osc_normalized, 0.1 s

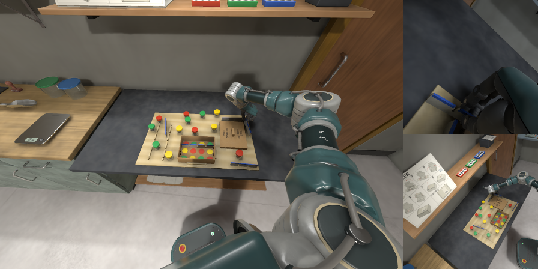R 552 -473 37, 0 0 -100, -32 -95 0, 0, tips 15 40 124, 23 52 126, 6 53 125, -10 40 63, -21 39 57. Base. Head -21 52. Camera 124 -32 607, 57 -22 -79, -36 -93 0

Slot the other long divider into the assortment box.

[-0.005, 0.004, 0.095, 0.000, 0.000, 0.000, 0.99, 0.000, 0.000, 0.000, 0.002, -0.005, -0.006, 0.000, 0.000, 0.000, 0.000, 0.000, 0.000, 0.000, 0.000, 0.000, 0.000, 0.000, 0.000, 0.000, 0.000]
